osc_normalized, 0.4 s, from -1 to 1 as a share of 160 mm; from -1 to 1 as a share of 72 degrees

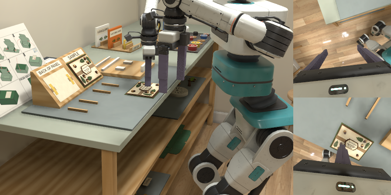R 406 -83 55, 0 0 -100, -13 -99 0, 0. L 400 346 206, 0 0 -100, -57 -82 0, 126. Base. Camera 671 1548 626, -15 -92 -36, -99 15 2

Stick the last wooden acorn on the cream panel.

[-0.224, -0.209, 0.475, 0.000, -0.002, 0.000, 0.06, 0.000, 0.000, 0.000, 0.000, 0.000, 0.000, -0.97, 0.000, 0.000, 0.000]
